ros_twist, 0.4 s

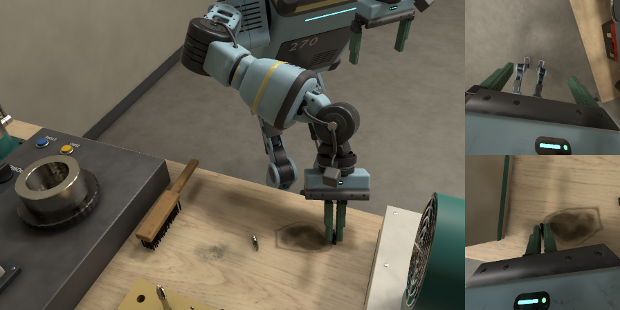R 714 -312 895, 45 -21 -87, -43 -90 0, 8. L 430 -45 1071, 0 0 -100, 0 -100 0, 110. Camera 1078 -605 1504, -71 22 -66, 36 93 -8

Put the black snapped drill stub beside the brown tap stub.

right_twist: {linear: {x: -0.003, y: -0.012, z: 0.022}, angular: {x: 0.00, y: 0.00, z: 0.00}}
right_gripper: {position: 0.000}
left_twist: {linear: {x: 0.000, y: 0.000, z: 0.000}, angular: {x: 0.00, y: 0.00, z: 0.00}}
left_gripper: {position: 0.110}
